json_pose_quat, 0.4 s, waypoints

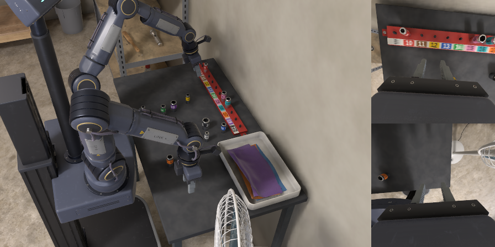R 308 -323 169, 0 0 -100, -1 -100 0, 40. L 578 322 101, 24 0 -97, 0 -100 0, 36. Base. Camera 44 -1061 1225, 23 67 -70, 94 -33 0
{"right": {"position": [0.308, -0.323, 0.169], "rotation": [0.002, 1.000, -0.005, -0.002], "gripper": 0.040}, "left": {"position": [0.578, 0.322, 0.101], "rotation": [0.000, 0.992, -0.002, 0.122], "gripper": 0.036}, "base": [0.000, 0.000, 0.000]}

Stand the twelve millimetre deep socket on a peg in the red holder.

{"right": {"rotation": [0.001, 1.000, -0.005, -0.002]}, "left": {"position": [0.505, 0.240, 0.092], "rotation": [0.001, 0.994, -0.002, 0.113]}}
